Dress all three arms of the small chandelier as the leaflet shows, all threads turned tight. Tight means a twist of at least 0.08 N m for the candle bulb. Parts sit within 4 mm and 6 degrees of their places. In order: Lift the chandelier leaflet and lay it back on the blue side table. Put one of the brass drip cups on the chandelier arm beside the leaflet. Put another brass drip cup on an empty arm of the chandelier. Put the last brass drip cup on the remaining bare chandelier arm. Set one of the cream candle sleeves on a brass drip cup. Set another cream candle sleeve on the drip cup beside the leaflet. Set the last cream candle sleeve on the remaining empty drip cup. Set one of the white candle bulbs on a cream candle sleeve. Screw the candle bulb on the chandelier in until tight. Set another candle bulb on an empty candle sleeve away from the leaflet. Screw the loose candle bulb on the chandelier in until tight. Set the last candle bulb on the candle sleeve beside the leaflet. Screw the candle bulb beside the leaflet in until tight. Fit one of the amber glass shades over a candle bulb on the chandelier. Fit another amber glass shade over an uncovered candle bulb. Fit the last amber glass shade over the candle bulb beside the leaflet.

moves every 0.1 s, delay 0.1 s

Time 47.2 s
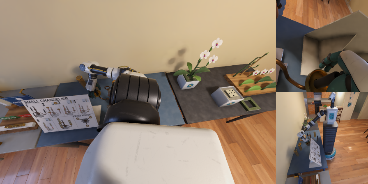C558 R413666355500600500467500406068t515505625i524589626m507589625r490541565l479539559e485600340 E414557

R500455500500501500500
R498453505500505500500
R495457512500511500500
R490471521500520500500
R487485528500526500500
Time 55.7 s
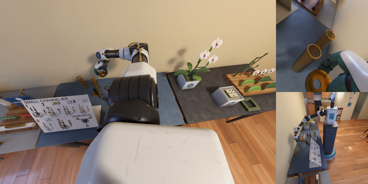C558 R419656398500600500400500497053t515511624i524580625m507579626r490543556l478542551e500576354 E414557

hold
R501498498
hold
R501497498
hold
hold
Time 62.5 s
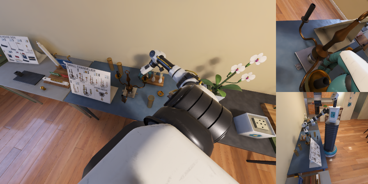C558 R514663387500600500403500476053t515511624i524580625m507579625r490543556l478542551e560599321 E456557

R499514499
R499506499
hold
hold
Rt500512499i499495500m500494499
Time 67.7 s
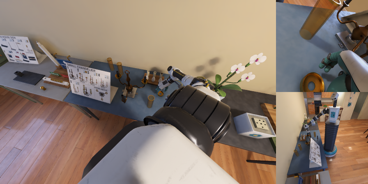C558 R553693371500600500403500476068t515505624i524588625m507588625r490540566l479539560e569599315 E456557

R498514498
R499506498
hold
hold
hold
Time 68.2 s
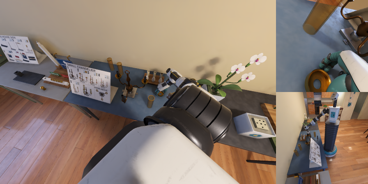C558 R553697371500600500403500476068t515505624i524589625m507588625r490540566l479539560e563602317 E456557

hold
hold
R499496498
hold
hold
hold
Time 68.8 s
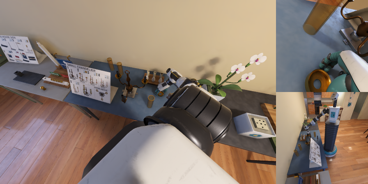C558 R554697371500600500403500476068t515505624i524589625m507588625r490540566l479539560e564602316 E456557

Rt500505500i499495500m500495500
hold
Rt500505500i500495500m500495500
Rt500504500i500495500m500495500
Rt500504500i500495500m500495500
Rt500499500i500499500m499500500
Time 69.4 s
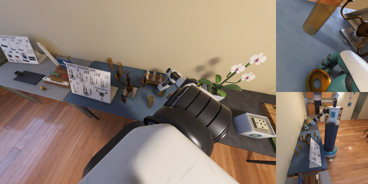C558 R553697371500600500403500476056t515510624i524582625m507582625r490540566l479539560e564602316 E456557

Rt500505500i500499500m500499500r500500499l500500499
Rt501512499i500496500m500496499r500500497l500500498
Rt501516498i499494499m500493498l501500497
Ri499493499r500500497
R498494498t501515498i499491499m500491498r500500497l501501497
R499488498r500500497
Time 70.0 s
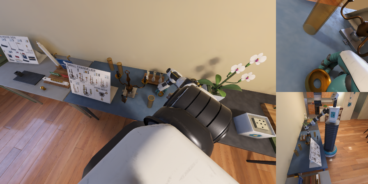C558 R553697371500600500403500476053t515513624i523581625m506581625r490540563l479539557e564602316 E456557

R498480498m500492499r500500497l500500498
R493472496t500515499r500500497l500500498
R483468493
R471468488r500501498l500501498
R461470485500501500500
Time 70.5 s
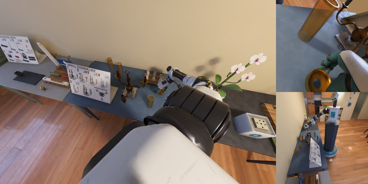C558 R548685369501600500403501476053t515512625i524580625m506580625r490540558l479540553e580590312 E456557

R457471484
R455472484r499501499l500501499
R456473484500501501500
R456472484
R457472484500501501500r500501499l500501499
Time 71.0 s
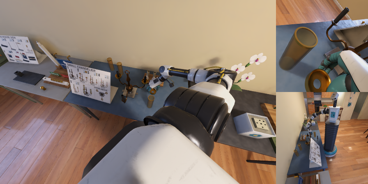C558 R526671361500600500402500478053t515512625i524580625m506580625r490542557l478541551e586577315 E456557

R457472485500502500500
R457473485500502500500
R457473485500502501500
R457473484500502501500
R457473484500503500500
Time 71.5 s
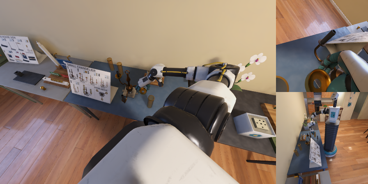C558 R504657353500600500402500481053t515512625i524580625m506580625r490542556l478542551e585579315 E456557

R456473484500503500500
R456473484500503500500
R456473485500503500500
R458474485500503500500
R460475485499503500500
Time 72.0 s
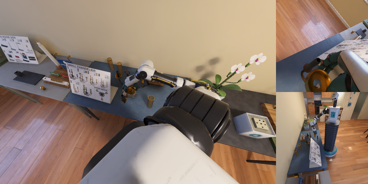C558 R483644346500600501401500486053t515512625i524580625m506580625r490542556l478542551e572603308 E456557

R465479487
R474484490500501500500
R485490494
R494495497
hold
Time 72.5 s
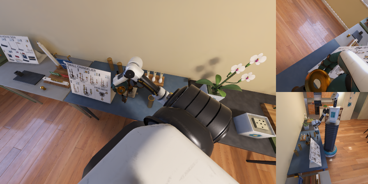C558 R469635341500600500401500489053t515512625i524580625m506580625r490542556l478542551e548621301 E456557

hold
hold
hold
hold
R498500499
hold
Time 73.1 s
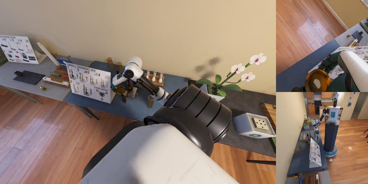C558 R468635341500600500401500489053t515512625i524580625m506580625r490542556l478542551e547621301 E456557

R499500500
hold
hold
R499507499
R499515499
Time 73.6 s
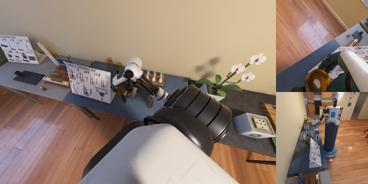C558 R468636341500600500401500489053t515512625i524580625m506580625r490542556l478542551e546621301 E456557

R499523499
R499527499
R499530500
R499530500
R500529499
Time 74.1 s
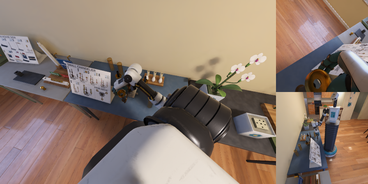C558 R468650341500600500401500489053t515512625i524580625m506580625r490542556l478542551e544625292 E456557

R499530499t501516498i500494500r500501500
R499530499
R499527499
R499521499
R499514499
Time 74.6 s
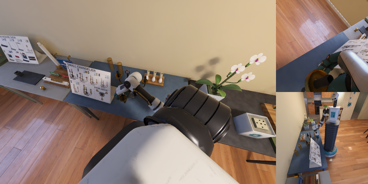C558 R468665341500600500401500489053t515512624i524580626m506580625r490543556l478542551e542627287 E456557

R499507499
hold
hold
R499499500
hold
hold
R499499499
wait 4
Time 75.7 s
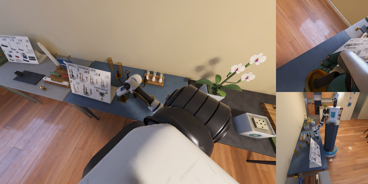C558 R468668341500600500401500489054t515511624i524580625m506580625r490543556l478542551e542628286 E456557

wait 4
Rt501513499i499495499m499495499
Rt501505500i500498500m500498500
R499500499t500499500i500501500m500501500
Rt500497500i500503500m500503500
Rt500496500i500505500m500505500
Rt500494500i500507500m500507500r500500503l500499501
Rt500496500r500498506l501498505
Rt500499500r500499503l500498504
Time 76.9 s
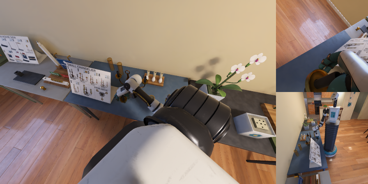C558 R468669341500600500401500489067t515505624i524587626m506587625r490543558l478541551e542628286 E456557

Rr500498505l501498506
Rr500499504
Rr500498503l501500504
Rr500500502
Rr500500502l500500501
hold
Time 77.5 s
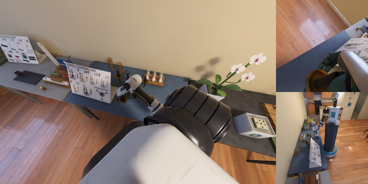C558 R468669341500600500401500489068t515505624i524588626m506588625r490540565l479539560e542628286 E456557

hold
R499499500
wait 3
R500489499
R500477499
R499463500
R499453500
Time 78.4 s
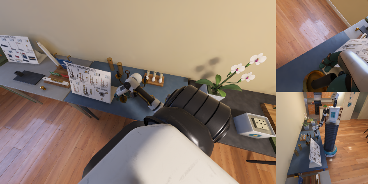C558 R468664341500600500401500489068t515505624i524588626m506588625r490540566l479539560e543627287 E456557

R499446501
R499444503500501499500
R499445509499503499500
R500447516499505500500
R500453526500507500500
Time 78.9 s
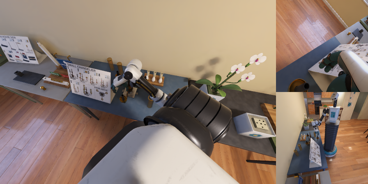C558 R468635345500600500400500492068t515505624i524588626m506588625r490540566l479539560e548618306 E456557

R500458535500509500500
R500466542500511500500
R500472547500513500500
R502478551500514500500
R505483551500515500500
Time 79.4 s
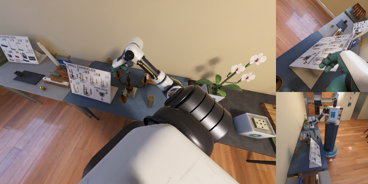C558 R469616366500600500401500511068t515505624i524588626m506588625r490540566l479539560e544607322 E456557

R512490550501516500500
R521496548501517500500
R530505543501518500500
R537511537501518500500
R541517530501517500500
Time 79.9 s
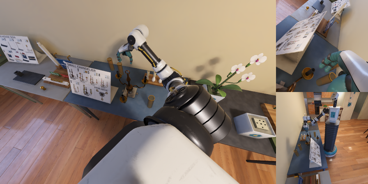C558 R480615391500600499409500541068t515505624i524588626m506588625r490540566l479539560e551598327 E456557

R543520526501516500500
R544523522501515500500
R544524518501515500500
R544525515500514500500
R545526513500514499500
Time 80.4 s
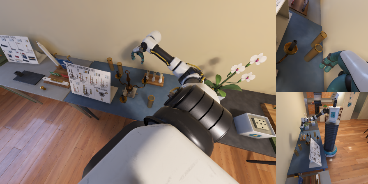C558 R503627404500600500424500566068t515505624i524588626m506588625r490540566l479539560e570587324 E456557

R544526511500513499500
R541525509501512500500
R532519507501509500500
R523513504500506500500
R510506501500503500500
